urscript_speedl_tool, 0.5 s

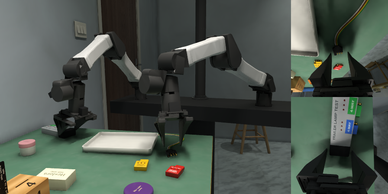R -314 264 903, -14 99 9, 56 1 83, 75. L 74 257 704, 5 94 -33, 100 -2 9, 49. Camera 293, 0 16 99, 100 3 0

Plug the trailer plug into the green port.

speedl(in_tool([-0.004, 0.006, 0.015, -0.01, 0.54, -0.01]), a=5) # right
rq_move(2) # right
speedl(in_tool([0.001, -0.007, 0.045, 0.00, 0.04, -0.04]), a=5) # left
rq_move(87) # left
